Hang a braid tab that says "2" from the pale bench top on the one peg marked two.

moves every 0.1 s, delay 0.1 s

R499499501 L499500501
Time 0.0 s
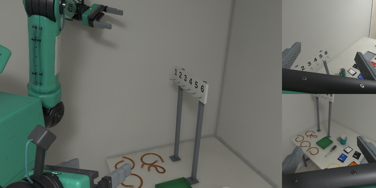C522 R484577351543530585590479462110e426639267 L474528521595514471468536412110e430507446

L501509501499498502500
L506523501498496506500
L511538502496493510500
L515549503495491513500
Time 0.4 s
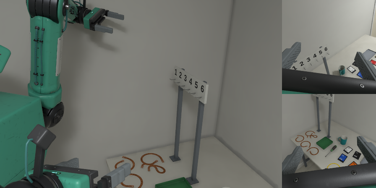C522 R484577351543530585590479462110e426639268 L476535521595518474470532410110e433508445

L515555503494490514500
L514557504494489515500
L513557505494488515500e537517493
L513556505494488514493e537519493
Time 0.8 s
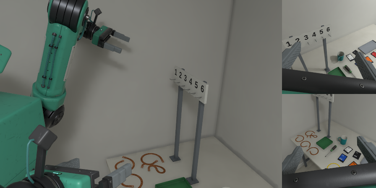C522 R485577351543530585590479462110e426639267 L483558523592536486479518404110e447513443

R498499500 L512556505494488513500e538521494
L512557505494487513494e539524494
L512557505493486513500e539527494
L511557505493486513493e539529494
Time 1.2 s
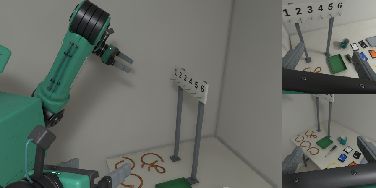C522 R484577351543530585590479462110e426639267 L489582525585552499495506400097e463521441

L509556506494486512500e537532495
L508556507494486512493e535533495
L508556507494485511500e533535495
L508556507494484510492e532536495
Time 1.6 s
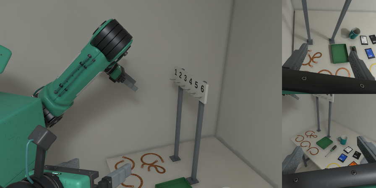C522 R485577351543530585590479462110e426639267 L494606527574567509515497401083e478534440

L507556506494484510500e530538495
L506556506494484510492e527538495
L505555507495484509500e524539495
L505555507495484509492e522539496
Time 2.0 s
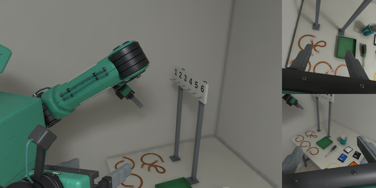C522 R485577351543530585590479462110e426639267 L498631530560578518538492408067e491549440

L504555507495484508500e520538497
L504555507496483508491e517538499
L503555507497483507500e515536499
L503555507497483507490
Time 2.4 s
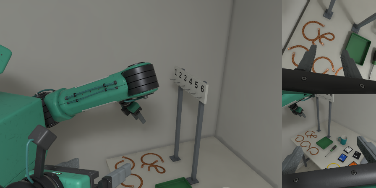C522 R485577351543530585590479462110e426639267 L501655533545586525560491421050e500565440

L502555508497483506500
L502555508497483505492e512534504
L501555507498483505500e509531509
L501555507498483505500e509530509
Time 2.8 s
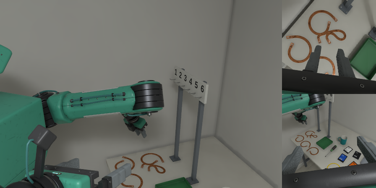C522 R485577351543530585590479462110e426639267 L502679536531590530579494439032e505580442

L500554507499482504500e508529511
L500554507499482503500e507528514
L500554507500482503500e506527517
L500552508501482502500e505525522
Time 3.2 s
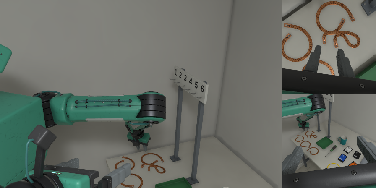C522 R484577351543530585590479462110e426639267 L503703539517592535592498462032e509593448

L499544507501484501500e503520522
L498533506500487501500e502519515
L499518503500492500500
hold
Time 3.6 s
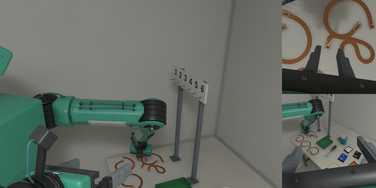C522 R485577351543530585590479462110e427639267 L503720542506592538599500483032e510603456

L498501500
hold
hold
hold
hold
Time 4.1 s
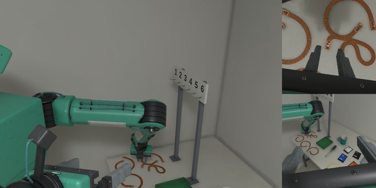C522 R485577351543530585590479462110e426639267 L503721542506592538599500484032e510605457

L498498500
hold
hold
L499501500500500500496
L500507504e499514498
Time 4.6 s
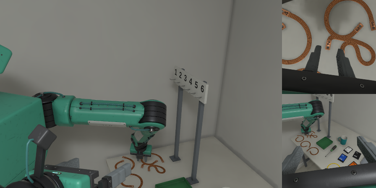C522 R485577351543530585590479462110e426639267 L503721542506592538599500484032e510605457

Re500501501 L500515508500500500495e499527496
L500520511e497536496
L500522511500501500500e496537497
L501517507e496527498
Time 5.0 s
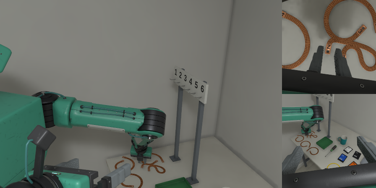C522 R484577351543530585590479462110e426639267 L503727545506592538599500484023e510615455

L499513504e496521496
L499509502e496518495
L499508501e496516495
L499505500
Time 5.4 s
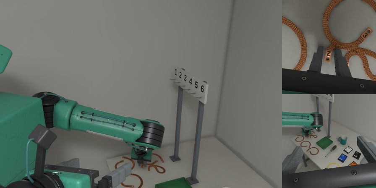C522 R484577351543530585590479462110e426639267 L503733548506592538599500483023e508625454

hold
hold
L499503500
L499501500500500501477
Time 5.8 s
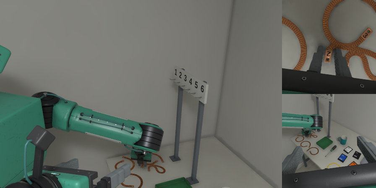C522 R484577351543530585590479462110e426639267 L503733548507592538599500483023e507626453

L499500500
hold
hold
L498498501
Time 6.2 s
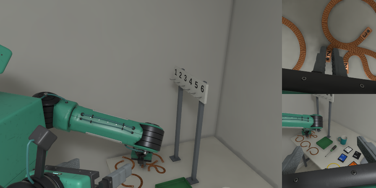C522 R485577351543530585590479462110e426639267 L504733547506592538599500483012e507626453

L498489500499498498500
L500477500498496496500
L501471499496493492500
L501470499495489489500e506467510
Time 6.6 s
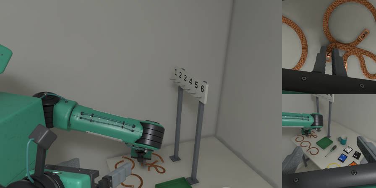C522 R485577351543530585590479462110e426639267 L503728548508593537599497486012e508622453

L501470499494486488500
L503469499493486488500
L504469499493486488500
L505468498493486488500
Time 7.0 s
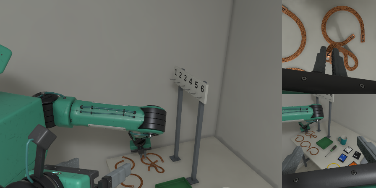C522 R484577351543530585590479462110e426639267 L505716547517593532598480505012e510608457

L506468497493486489500e499457512
L506467497493486489500e497457512
L507466498493485489500e494457513
L508464498493485489500e492458510
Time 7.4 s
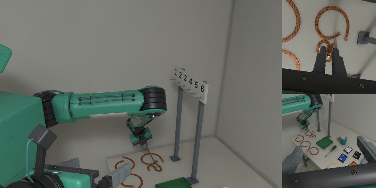C522 R485577351543530585590479462110e426638267 L507702546527592527590466527012e510591463

L508463497493486489500e489455510
L508462497493486489500
L508460497493485489500
L509458497493485489500
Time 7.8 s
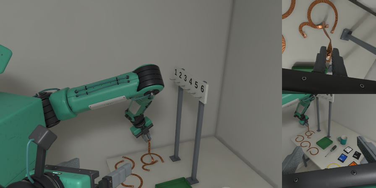C522 R485577351543530585590479462110e426639267 L511687545536590525575456549012e505572467

L509457497493485489500e479454504
L509456497492485489500
L509454497492486490500
L509453497493486490500
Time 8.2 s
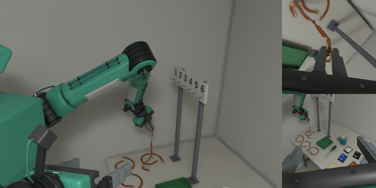C522 R485577351543530585590479462110e426639267 L515669544545586524554452569012e496553469

L510450497493485489500e467458496
L510449496493485489500e463458497
L509447496492486489500e462460495
L509446496492486489500e461464492
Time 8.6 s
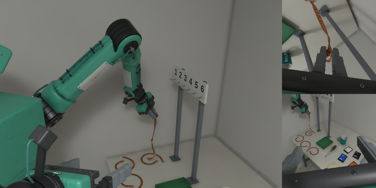C522 R485577351543530585590479462110e426639267 L520649543553581526530454583012e482534468

L510446496493486489500e460467491
L510446496493486489500
L511447497492486488500e471481481
L512448497492486488500e481490473
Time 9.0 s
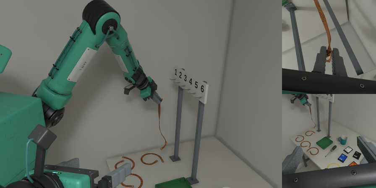C522 R485577351543530585590479462110e426639267 L524626541560575528505461592012e465520464

L514452498493487488500e489495473
L516458499493487488500e497500473
L514470501494490490500e502503481
L511481502496493493500e502502490
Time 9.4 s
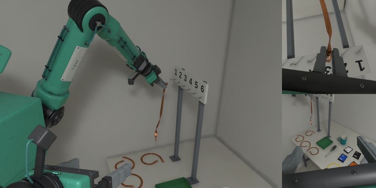C522 R485577351543530585590479462110e426639268 L530606540566567533481473594012e459517453

L506491502498496496500e501501497
hold
L499499500500500499500
hold
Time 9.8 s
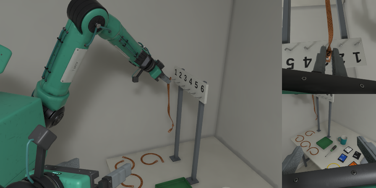C522 R485577351543530585590479462110e426639267 L533602541568564535473478594012e459517451

hold
hold
hold
hold
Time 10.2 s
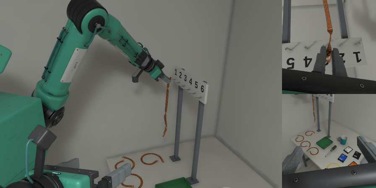C522 R485577351543530585590479462110e426639267 L533601541568564535473478594012e459517451

hold
hold
hold
hold
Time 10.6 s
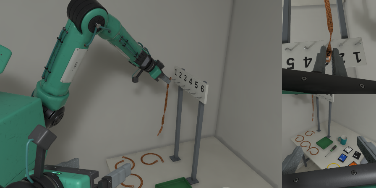C522 R485577351543530585590479462110e426639267 L533602541568564535473478594012e459517451

hold
hold
hold
hold
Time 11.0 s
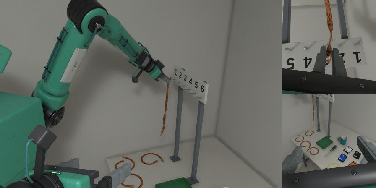C522 R485577351543530585590479462110e426639267 L533602541568564535473478594012e459517451

hold
hold
hold
hold
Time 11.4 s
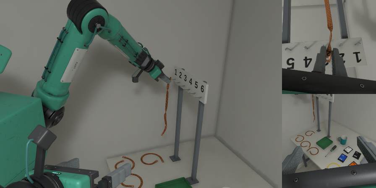C522 R485577351543530585590479462110e426639267 L533602541568564535473478594012e459517451

hold
hold
hold
hold
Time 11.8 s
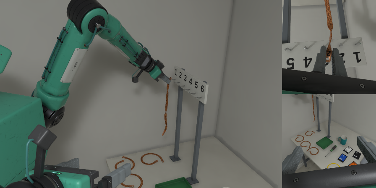C522 R485577351543530585590479462110e426639267 L533602541568564535473478594012e459517451

hold
hold
hold
hold
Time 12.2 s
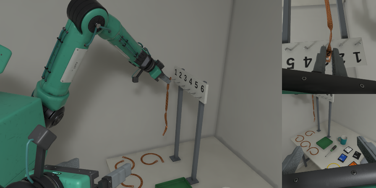C522 R485577351543530585590479462110e426639267 L533602541568564535473478594012e459517451

hold
hold
hold
hold
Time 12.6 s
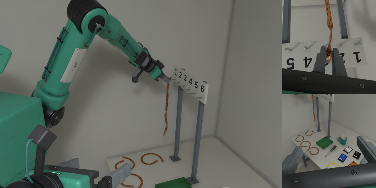C522 R485577351543530585590479462110e426639267 L533602541568564535473478594012e459517451

hold
L501503508
L503508515
L505511520
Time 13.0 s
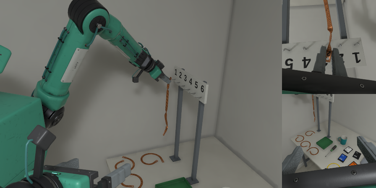C522 R484577351543530585590479462110e426639267 L534602542568564535473478594012e460517452

L505511520
L505510520
L505509518e512507518
L505507513
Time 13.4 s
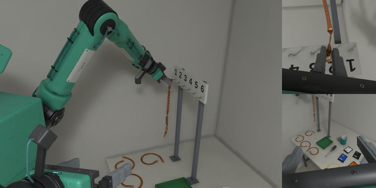C522 R485577351543530585590479462110e426639267 L536608551568564535473478594012e466520460

L504506507
L504504503
L504503502
L504502502
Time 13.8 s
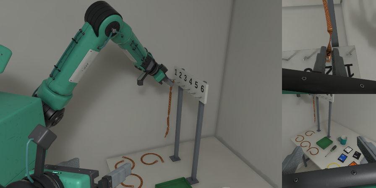C522 R485577351543530585590479462110e426639267 L539610554568564535473478594012e469522464

L504502502
L503502501
L503502501
L504501502
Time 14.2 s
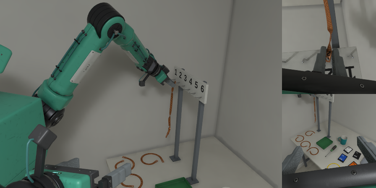C522 R485577351543530585590479462110e426639267 L541612555568564535473478594012e471524465

L505500502
L506499502
L507498502
hold
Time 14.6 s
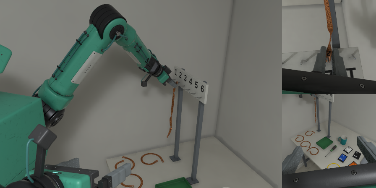C522 R485577351543530585590479462110e426639267 L544612556568564535473478594012e472525466

L500498500
hold
hold
hold
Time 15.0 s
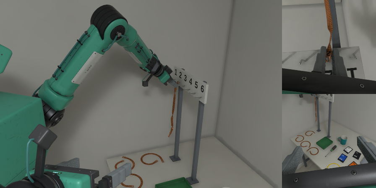C522 R485577351543530585590479462110e426639267 L545612556568564535473478594012e473526467

hold
hold
L498498499500500500518
hold
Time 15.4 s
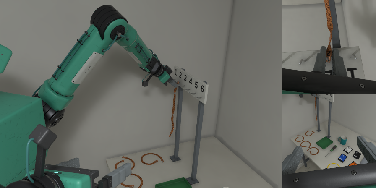C522 R485577351543530585590479462110e426639267 L545612556568564535473478594012e473526467

hold
hold
L493499498500500500504
L483498494
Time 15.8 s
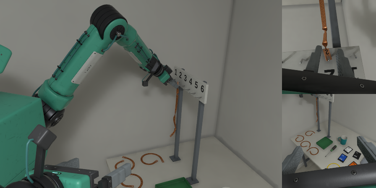C522 R485577351543530585590479462110e426639267 L544612556568564535473478594034e473525467

L471495490500500500516e486490490
L462492486e481486486
L462492486500500500510e482487485
L470494489e486491488
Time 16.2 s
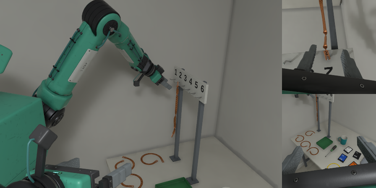C522 R485577351543530585590479462110e426639267 L532610551568564535473477594059e467521463

L482497494
L492499498
hold
L499500500
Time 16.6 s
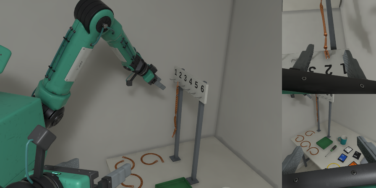C522 R485577351543530585590479462110e426639267 L526609549568564535473477594060e463518459

hold
hold
hold
hold
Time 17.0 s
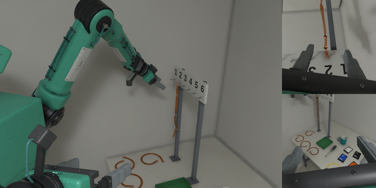C522 R484577351543530585590479462110e426639267 L526609549568564535473477594060e462518459

hold
hold
hold
hold
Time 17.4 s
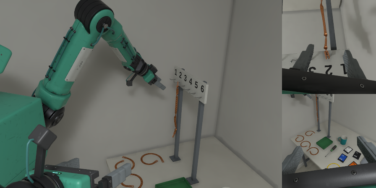C522 R485577351543530585590479462110e426639267 L526609549568564535473477594060e462518459

hold
hold
hold
hold
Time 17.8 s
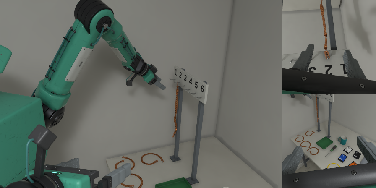C522 R485577351543530585590479462110e426639267 L526609549568564535473477594060e462518459

hold
hold
hold
hold
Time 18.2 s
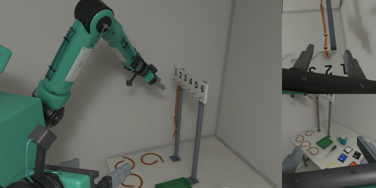C522 R485577351543530585590479462110e426639267 L526609549568564535473477594060e462518459

hold
hold
hold
hold
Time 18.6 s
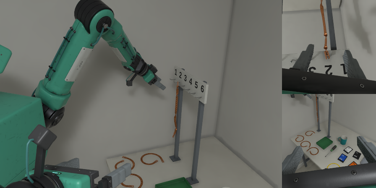C522 R485577351543530585590479462110e426639267 L526609549568564535473477594060e462518459

done
